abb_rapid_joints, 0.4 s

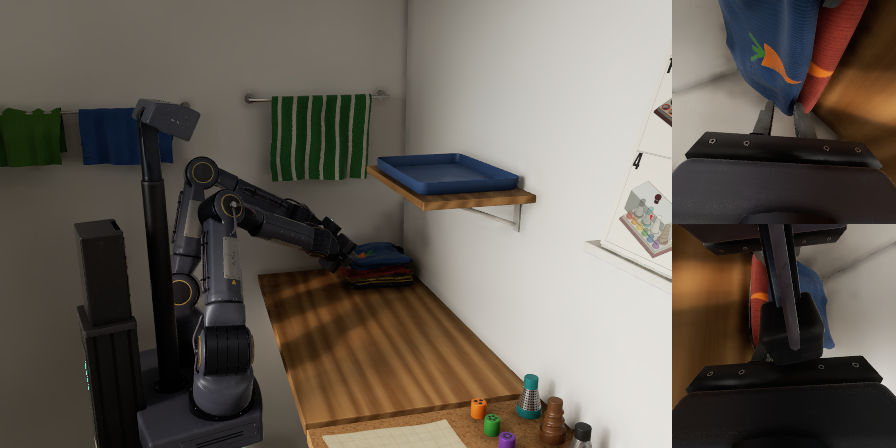R joints 104 -56 118 95 -76 -23 36, 569 133 99, 72 48 -50, 64 -17 75, 28. L joints -18 18 -11 104 -83 30 -26, 596 253 102, 76 24 -60, -64 16 -75, 28. Torso joints 361. Base. Camera -304 -1459 729, 44 85 -27, 89 -46 -1
T_ROB_R: MoveAbsJ [103.8,-55.6,118.0,95.5,-76.5,-23.3,35.7], vmax, fine, tool0;
T_ROB_R: g_MoveTo 28.1;
T_ROB_L: MoveAbsJ [-18.2,18.3,-10.9,104.3,-83.4,30.2,-26.4], vmax, fine, tool0;
T_ROB_L: g_MoveTo 27.8;
Set_torso [360.8];
Set_base [0.0,0.0,0.0];

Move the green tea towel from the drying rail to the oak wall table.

T_ROB_R: MoveAbsJ [99.2,-51.0,115.2,100.3,-79.2,-22.6,35.5], vmax, fine, tool0;
T_ROB_L: MoveAbsJ [-20.8,13.2,-9.8,107.9,-82.7,33.4,-26.7], vmax, fine, tool0;
